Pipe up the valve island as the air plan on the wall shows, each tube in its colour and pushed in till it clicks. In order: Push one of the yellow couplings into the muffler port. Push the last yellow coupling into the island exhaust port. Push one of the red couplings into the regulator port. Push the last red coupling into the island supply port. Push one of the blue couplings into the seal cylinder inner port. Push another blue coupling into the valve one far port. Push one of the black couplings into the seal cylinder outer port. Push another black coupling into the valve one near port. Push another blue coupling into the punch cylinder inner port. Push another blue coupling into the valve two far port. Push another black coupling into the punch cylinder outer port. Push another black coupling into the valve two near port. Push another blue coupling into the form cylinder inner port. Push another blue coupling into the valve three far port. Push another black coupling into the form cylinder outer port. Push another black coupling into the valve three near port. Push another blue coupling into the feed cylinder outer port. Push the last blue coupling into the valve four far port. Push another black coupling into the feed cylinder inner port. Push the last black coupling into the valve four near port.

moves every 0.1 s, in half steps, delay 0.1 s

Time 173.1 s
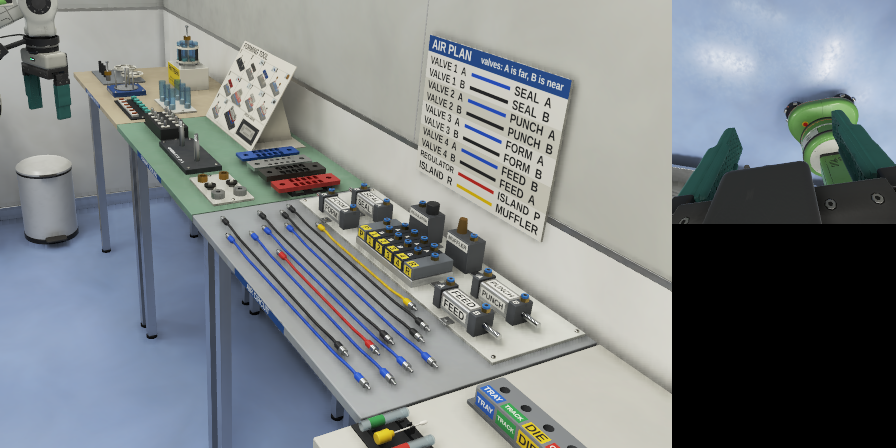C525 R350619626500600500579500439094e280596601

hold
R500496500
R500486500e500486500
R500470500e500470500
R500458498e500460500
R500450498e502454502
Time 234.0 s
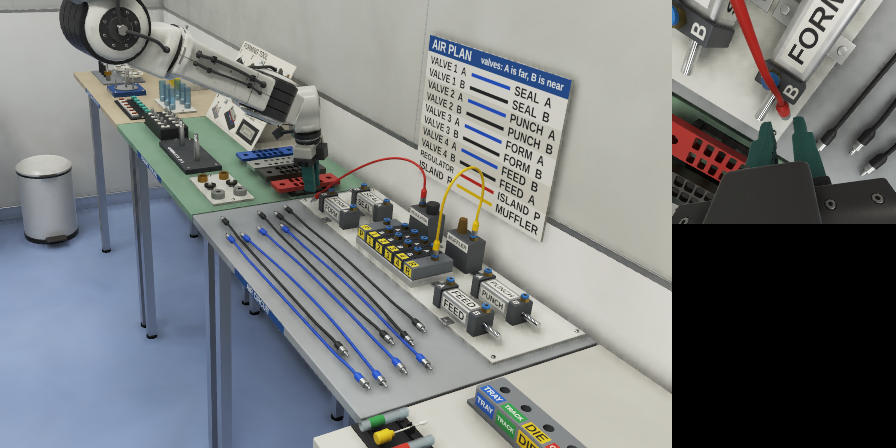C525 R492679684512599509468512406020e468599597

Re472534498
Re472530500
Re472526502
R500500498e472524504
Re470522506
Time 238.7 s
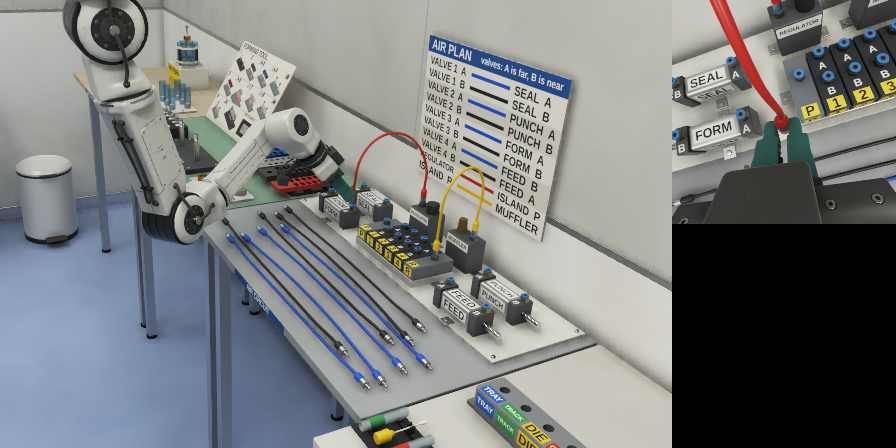C525 R519663633562573531541504409011e431643554

R581522519499490488500
R559522524
R537522520
R517514511502500500500
hold
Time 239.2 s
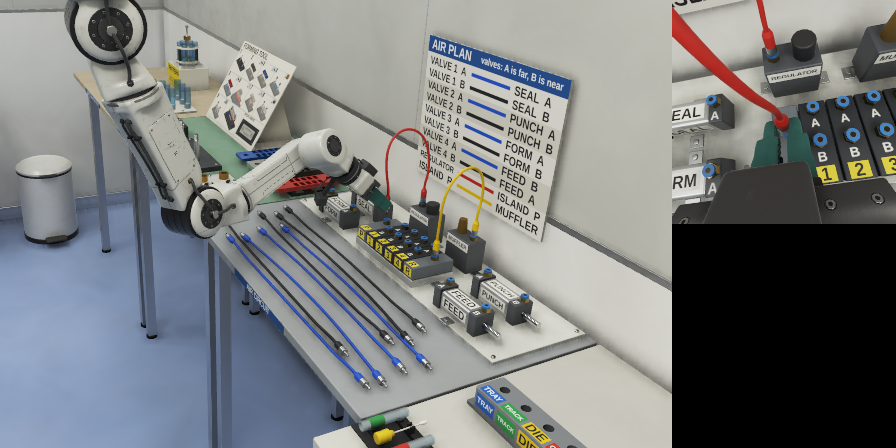C525 R536669637565568534547499412011e440640558

hold
hold
R500504500
R498508500
R498510500
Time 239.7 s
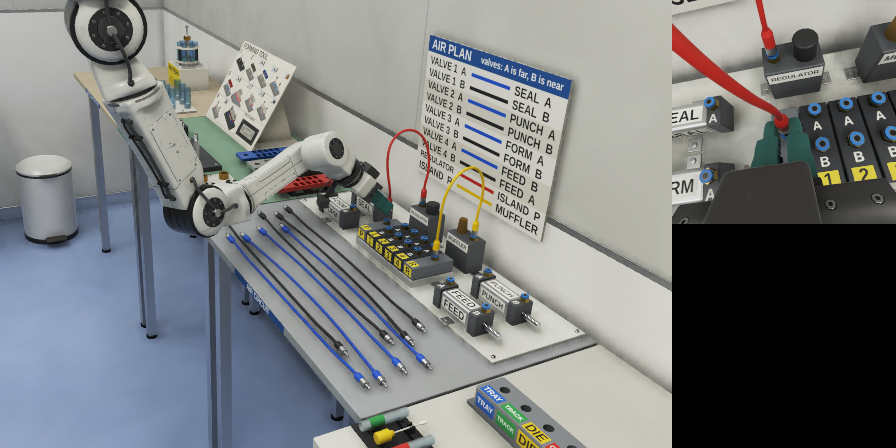C525 R536669637565568535547500412011e440640558

R500510500
R500508500
R500508500498500500500
R498508500
R500508500
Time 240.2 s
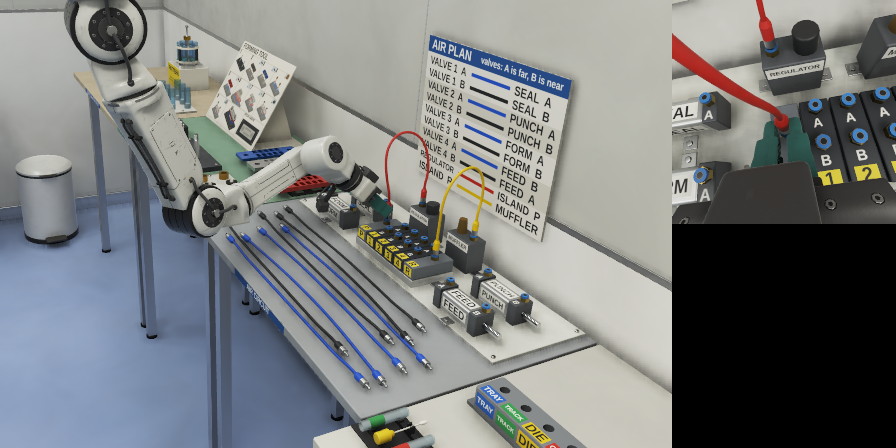C525 R536672637565568534547499412011e439640558

R500510500
R500508500
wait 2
R498514500
R498520500
R496524498500500504500
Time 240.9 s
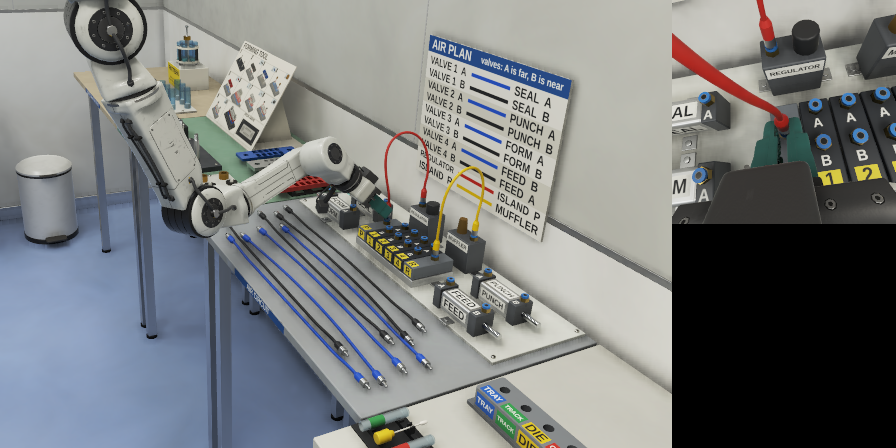C525 R536672637566567534547499412011e439641558

R496528498498500506500
R496530498
R494536498496500508500
R494538498
R494542498495500510500
